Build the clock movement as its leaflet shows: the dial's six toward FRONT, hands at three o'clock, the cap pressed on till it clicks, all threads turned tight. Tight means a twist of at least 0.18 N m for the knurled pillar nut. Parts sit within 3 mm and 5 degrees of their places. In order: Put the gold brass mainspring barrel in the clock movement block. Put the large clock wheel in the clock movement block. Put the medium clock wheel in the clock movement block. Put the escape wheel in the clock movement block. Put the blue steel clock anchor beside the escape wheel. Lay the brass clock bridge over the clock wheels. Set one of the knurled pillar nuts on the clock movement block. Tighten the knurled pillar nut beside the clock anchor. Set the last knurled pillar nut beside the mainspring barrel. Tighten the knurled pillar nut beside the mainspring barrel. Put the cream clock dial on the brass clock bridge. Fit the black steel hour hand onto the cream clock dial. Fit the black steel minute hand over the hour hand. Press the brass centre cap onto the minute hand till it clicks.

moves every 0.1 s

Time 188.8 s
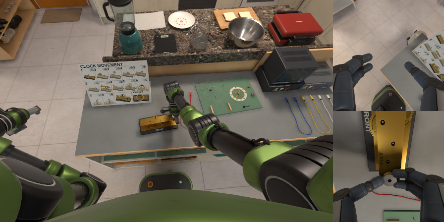C563 R509728355501600501480499598014t500484628i512515629m488515630e531634299 L356642313459584536566500575067t500543645i512459647m488459647e427649249

R500499499499563501500
R500499500499563501500
R500498500500564502500
R500498500500564502500
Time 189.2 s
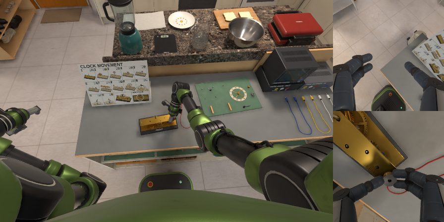C563 R508728355501600500546499589014t500484628i512515629m488515630e537638294 L356642313459584536566500575067t500543645i512459647m488459647e427649249

R500498500500564502500
R501498500500564502500
R501498500501564502500
R501498500501564501500
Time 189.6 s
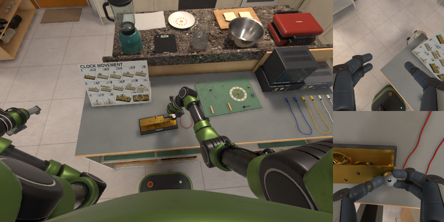C563 R508728355501600499598499522014t500484628i512515629m488515630e543644281 L356642313459584536566500575067t500543645i512459647m488459647e427649248

R501498500501564501500
R501498500501563501500
R501498500502560502500
R501498500502542502500
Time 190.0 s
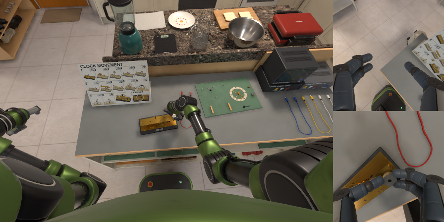C563 R508728355501600499586499450014t500484628i512515629m488515630e545648268 L356642313459584536566500575067t500543645i512459647m488459647e427649249

hold
hold
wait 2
Rt500509496i500494498m500493497
Rt500503499i500498499m500497499
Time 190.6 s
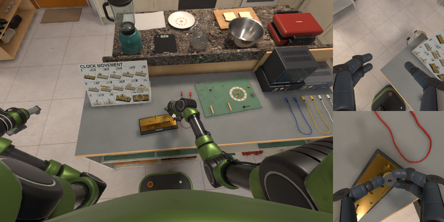C563 R508728356500600500581500441014t500484628i512515629m488515630e546649265 L356642313459584536566500575067t500543645i512459647m488459647e427649249

Rt500499500i500501500m500501500
Rt500498500i500502500m500502500
Rt500497499i500503499m500503499
Rt500496499i500504499m500504499
hold
